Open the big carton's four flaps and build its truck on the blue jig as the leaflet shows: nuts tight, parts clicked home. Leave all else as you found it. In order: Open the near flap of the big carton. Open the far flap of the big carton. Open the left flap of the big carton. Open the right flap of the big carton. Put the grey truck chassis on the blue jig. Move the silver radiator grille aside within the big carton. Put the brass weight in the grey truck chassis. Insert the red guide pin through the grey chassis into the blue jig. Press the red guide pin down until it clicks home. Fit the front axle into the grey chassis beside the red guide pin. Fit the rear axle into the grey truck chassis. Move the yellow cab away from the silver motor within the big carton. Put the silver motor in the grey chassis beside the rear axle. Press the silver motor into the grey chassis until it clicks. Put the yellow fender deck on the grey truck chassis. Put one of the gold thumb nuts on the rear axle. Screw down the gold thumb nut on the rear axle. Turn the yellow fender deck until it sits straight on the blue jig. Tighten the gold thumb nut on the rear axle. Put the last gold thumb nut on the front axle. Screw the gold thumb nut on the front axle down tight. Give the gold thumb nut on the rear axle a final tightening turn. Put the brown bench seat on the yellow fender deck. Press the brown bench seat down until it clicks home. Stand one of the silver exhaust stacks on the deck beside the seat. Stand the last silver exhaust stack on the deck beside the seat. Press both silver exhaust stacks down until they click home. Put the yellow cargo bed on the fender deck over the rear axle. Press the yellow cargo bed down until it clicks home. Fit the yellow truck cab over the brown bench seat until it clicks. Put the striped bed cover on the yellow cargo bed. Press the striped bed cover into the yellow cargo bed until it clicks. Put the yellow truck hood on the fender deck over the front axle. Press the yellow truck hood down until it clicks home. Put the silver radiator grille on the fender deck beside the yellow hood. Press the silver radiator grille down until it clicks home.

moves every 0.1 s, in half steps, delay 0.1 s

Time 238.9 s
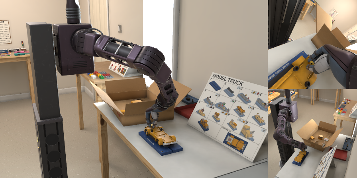C516 R521628543500600499449501586008t513527604i520545605m505550606r492534553l483533548e513541483

R502502502502580500500m499493497r500500498l500500498
R502500502502562500500i499495498m499491496r500500498l500500498e476500478
R500500502500552500500r500500498e479506483
R500502502500548500500
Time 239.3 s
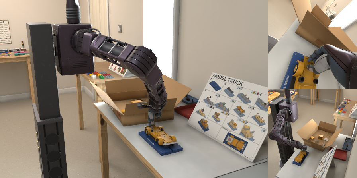C516 R521628543500600500501500600008t513527604i520545605m505550606r492534550l483533545e506540475

R500502502500550500500t499510497r499501498l500501498
R500502502500552500500e464530478
R502500500500550500500t499508498i499497499m500492497
R502500500500532498500t499506498i499498499m500493497r500501499l500501499
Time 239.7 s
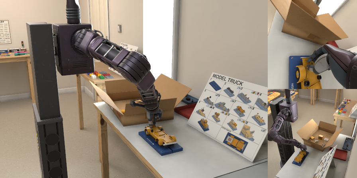C516 R521628543499600500536500593008t513527604i520545605m505550606r491534548l482534544e500544471

Rt500507498m500492497
Rt500508498i499497499m500491496r500501499
R504500499t500510497r500501499
Rm500491496
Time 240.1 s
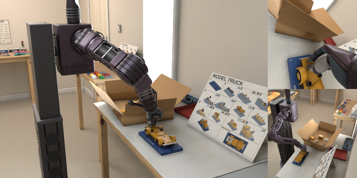C516 R521628544500600500545500589008t513527604i520545605m505550606r492535547l482535543e497545470

Rt500511497i499496499
Rt500509497
R502500500498498500500t500504499i500498499m500496498
R502500498498494500500t500499500i500501500m500501500
R502500498500492500500t500497500i500503500m500503500
R502500498500492500500t500495500i500505500m500504500
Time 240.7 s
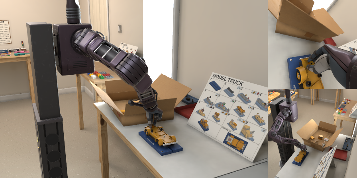C516 R521628543500600500543500590009t513526604i520545605m506551606r492536547l482535543e498545470

R500500500498480500500t499492500i500512500m500508499r500499502l500499502
R500500502498462500500t500496501i500514500r500499505l500498505
R500498502500452500500t500499500i500514500m500504499r500499504l500499504
R502498502500450500500i500512500m500500499e529476517
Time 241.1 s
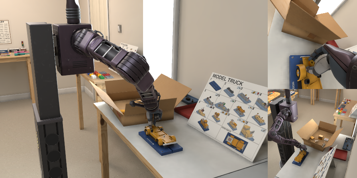C516 R520628543500600500529501596023t512520604i520552604m506559606r492535549l482534545e499543471

R502498502500450500500m500499500r500500502l500500501
R501496504500448498500i500498500m500499500l500500501
R499496504500438500500i500495501e513516514
R498496502500418500500r500500502l500500501
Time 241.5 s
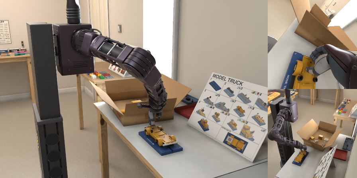C516 R521628543500600500494500600027t513521604i520563604m505559605r492534552l482533547e504541474

R498498502500402500500l500500501
R498498502500394500500l500500501
R500500502500392500500r500500502e552512564
R500500502498390500500l501499502
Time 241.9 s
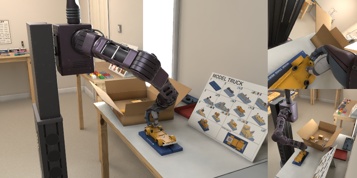C516 R521627543500600500434500575025t513521604i520559605m505559605r492534554l481533549e510545481

R500498502498390500500l501499501e552500576
R500500500498392498500e551490580
R502500500498396498500e549474585
R502502500498400498500e543468584
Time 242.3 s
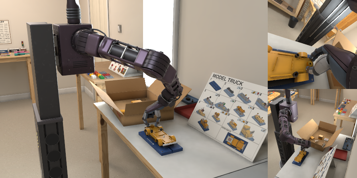C516 R521627543500600501400500508025t513521604i520558605m505559605r492534556l482533550e521545496

R502502500498406498500e534470575
R500504500498412498500e523480563
R500502500500432498500
R498500500500466500500
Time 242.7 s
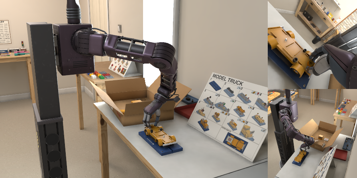C516 R521628543500600500418500443025t513521604i520558605m505559605r492534556l482533550e528540512

hold
R498500500
hold
Rt500503500i500495500m500496500
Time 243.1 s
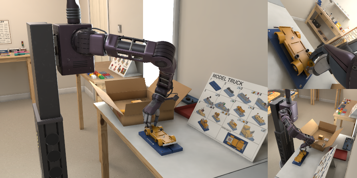C516 R521628543499600500427500431025t513521604i520558605m505559605r492534556l482533550e528540514

R498500500500502498500t500504500m500495500
R498500498500504498500i500495500
R498498498500506500500t500503500i500495500m500495500
R498498500500510500500t500503500i500495500m500495500
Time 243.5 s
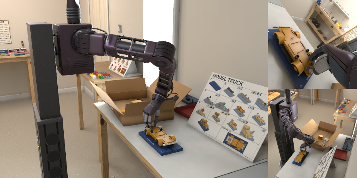C516 R521628542500600500426500433017t513524604i520553605m505554605r492534556l482533550e528540514

R496500503500530500500t500498500i500495500m500495500
R496500503500552500500i500494500m499500500e494500477
R498500500500574500500i500496500m500501500
R498498502500588500500t500506499i500498499m500497499r500500499
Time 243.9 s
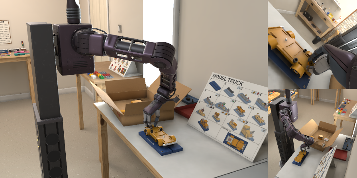C516 R521628543500600500411500455014t513523604i520548606m505551606r492534556l482533550e527540511

R498498502500596500500t501511498i499497498m500495498r500500498l500501498
R497500505500602500500t501514497i499496497m500493497l501500498e470500434
R498500502500604500500t501507498i499497498m500495498r500500497
R499500504500606500500l501500498
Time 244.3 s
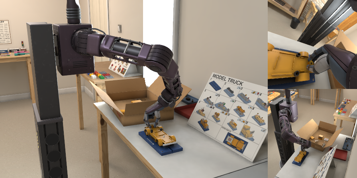C516 R521628543500600499403500523010t513527604i520548605m506551605r492534554l483533548e523541499

R499500504500606498500r500500498
R499500504500606498500t500508498r500500498l500500498
R500500502502606500500t500509497i499496499m499495498r500500498l500500498
R502500502502602500500t500511497r500500498
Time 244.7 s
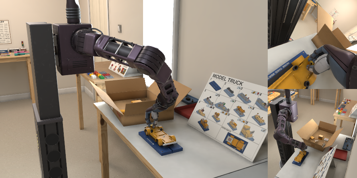C516 R521628543500600499447501585010t513526604i520547604m506550605r492534551l483533546e513541484

R500500502500582500500m499494498r500500498l500500498e465492462
R500500502500562498500i499495498r500500498l500501498
R500500502500548500500e485494484
R501500504500546500500t500508498r499501498
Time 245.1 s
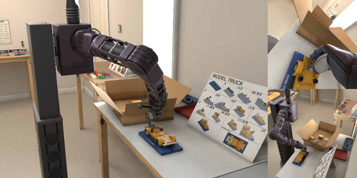C516 R521628543500600499499501600010t513527604i520548605m505551606r492534549l482533544e507539476

R499500504500548500500t500509498m500492497l500501499e467522475
R498500502500552500500t500506499i499497500m500495498
R500500500500554500500i499499500r500501499
R502500502500538498500t501508498i499498500
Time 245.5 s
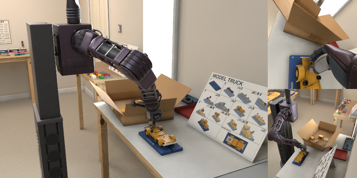C516 R521628543499600499533501594010t512526604i520547605m506551606r491535547l482535543e501542472

R502500502502518498500t501509497m499493497
Ri500498499r500501500
R502500502500500500500
Rt501510497i500497499
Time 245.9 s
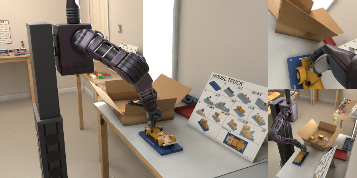C516 R521628543500600500545500589010t512526604i520547605m505551606r492536547l482535543e498544470

hold
hold
R500500500500498500500t500505499i499499500m500497499
R500500498500496500500t500499500i500501500m500501500
R500500498500494500500t500497500i500503500m500503500
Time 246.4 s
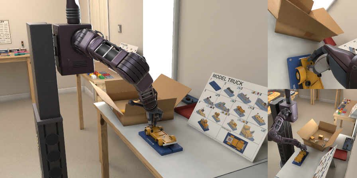C516 R521628543500600500544500590010t513526604i520547605m505551606r492536547l482535543e499544470

R500500500500492500500t500495500i500504500m500504500
R500500500498480500500t500493500i500510500m500507499r500499502l500499501
R498500502498462500500t500497500i500511500m500505500r500498503l500499503
R498498502500450500500i500511500r500497504l500499505
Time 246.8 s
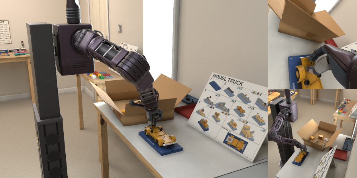C516 R521628543500600500537500593019t513522604i520551605m505555606r492536547l482535543e499543471

R501498504500450500500i500510500r500499505l500499505e528482519
R500498502500452500500i500506500l500500502
R498496502500450500500i500499500l500500501
R498494502500442500500i500496501r500500502l500500501
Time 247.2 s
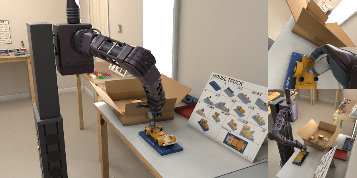C516 R521628543500600499503501600027t513521604i520562605m505558606r492534553l482533548e504540474

R496496503500422500500
R497498505500404500500r500500502
R499498504500394502500l501500501
R500500502500392502500
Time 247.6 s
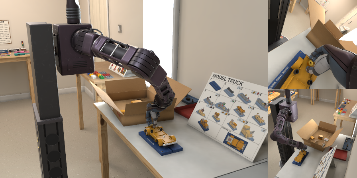C516 R521627543501600500451501587025t513521604i520559605m505558606r492534555l482533549e509542479

R500500500500390500500e548510567
R500500500500392498500l500500501
R500500500498394498500e546496575
R498500502498396498500e547480583
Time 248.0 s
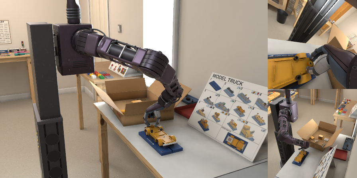C516 R521627543500600501404500528025t513521604i520558605m505558606r492534556l482533550e518545492

R500502502498400498500e541476580
R500504500498406498500e534474577
R500504498498412498500
R502502498498428498500
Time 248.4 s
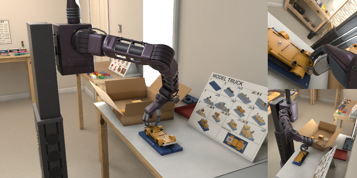C516 R521628543500600501409500458025t513521604i520558605m505558606r492534556l482533550e527541508

R500502500500460500500
R498500502500488500500
hold
hold
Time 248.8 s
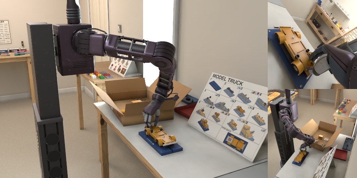C516 R522628543500600500427500431025t513521604i520558605m505558606r492534556l482533550e528540514

R496500501500502500500t500504501i500494500m500494500
R496500499500506500500
R496500499500508500500t500504500m500494499
R498498500500512500500t500506500i500494500m500494500
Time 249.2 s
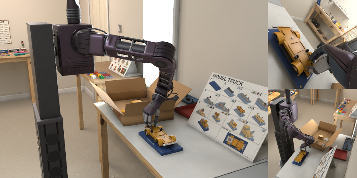C516 R521628542500600500426500433018t513523605i520553606m505553606r492534556l482533550e528540513

R498498500500530500500t500502500i500494500m500494500
R496500501500554498500i500494500e491502473
R496500503500576498500i500493499m500500499
R499500504500588500500t501508498i500498499m500497498
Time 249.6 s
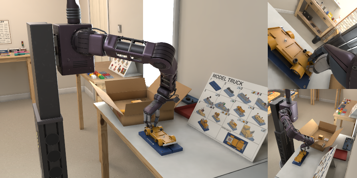C516 R521628542500600500410500456012t512524605i520548606m505550606r492534556l482533550e527541510

R498500502500598500500t501513496i499498498m500495497r500500498l500500498e477500441
R498500502500602500500t502513496m500493497
R498498502500604500500i499497499r500500497l501500498
R498498502502606500500t501512497i499495499l501500498
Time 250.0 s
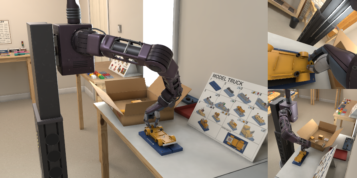C516 R521628543500600499403500525010t513527605i520548605m506550606r492534554l482533549e523541498

R499500504502606498500t501510498i499496499m499494498r500500498e455490429
R499500504500608500500t501511497r500500498l500500498e449496432
R501500504500606500500t501512496i499496498m499493498r500500498l500500498
R502500502500600500500t501512497m499494498r500500498
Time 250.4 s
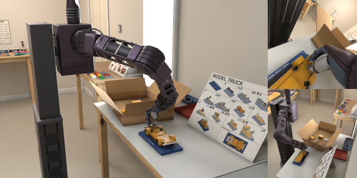C516 R521628543500600499448500586010t513526605i520547605m505550606r492534552l482533547e513540483

R500500502500582498500t501511497r500500498l500500498e467492465
R500500502500560498500t501511497m500492497r500500498
R500500502500548500500t501512496i499494498m500491496r500500498l500501498e483500485
R499500504502546502500t501513496r500501498
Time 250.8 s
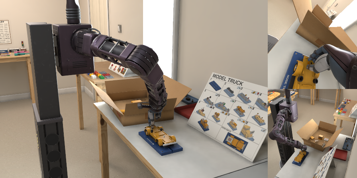C516 R521628543500600499499501600010t513527605i520548605m505551606r492534549l482533544e507539476

R499500504502550500500
R498500502500552500500l500501499
R502498502500552500500
R502498502500536498500
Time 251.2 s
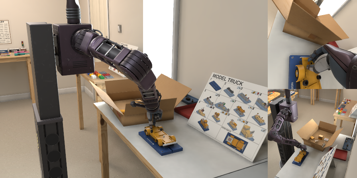C516 R521628543499600500534500594009t512527605i520547605m505550606r492535548l482535543e501542472

Ri499496499r499501499
hold
hold
R500500500500498500500t501511497i499497499m500493497r500501500
